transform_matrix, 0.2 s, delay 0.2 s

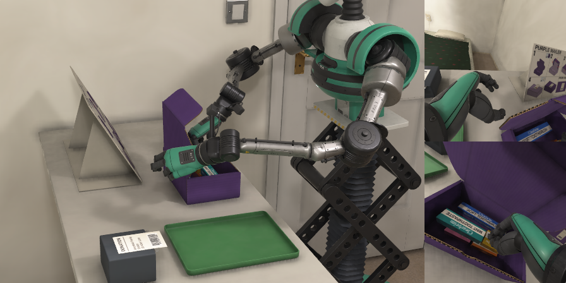R 482 -31 58, 1 12 -99, 100 3 1, 0, tips 15 43 123, 25 50 126, 6 50 123, -10 42 60, -21 40 55. L 638 185 156, 1 -79 -61, -100 -2 0, 51, tips 15 -14 125, 24 -80 126, 6 -80 125, -10 -40 66, -21 -39 60. Base. Camera 1052 1803 900, -29 -88 -38, -95 30 2
right matrix: -0.031 0.999 0.008 0.482 0.993 0.030 0.118 -0.031 0.118 0.012 -0.993 0.058; gripper: 0.000; thumb: 0.015 0.043 0.123; index: 0.025 0.050 0.126; middle: 0.006 0.050 0.123; ring: -0.010 0.042 0.060; little: -0.021 0.040 0.055
left matrix: 0.009 -1.000 0.013 0.638 -0.608 -0.016 -0.794 0.185 0.794 -0.001 -0.608 0.156; gripper: 0.051; thumb: 0.015 -0.014 0.125; index: 0.024 -0.080 0.126; middle: 0.006 -0.080 0.125; ring: -0.010 -0.040 0.066; little: -0.021 -0.039 0.060
base: 0.000 0.000 0.000

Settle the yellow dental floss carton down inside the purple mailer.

right matrix: -0.030 1.000 0.000 0.480 0.993 0.030 0.112 -0.032 0.112 0.004 -0.994 0.050; thumb: 0.016 0.044 0.122; index: 0.024 0.049 0.125; middle: 0.005 0.051 0.125; little: -0.021 0.040 0.054
left matrix: 0.011 -1.000 0.016 0.639 -0.611 -0.020 -0.791 0.184 0.792 -0.001 -0.611 0.154; gripper: 0.050; thumb: 0.015 -0.014 0.124; little: -0.021 -0.039 0.059
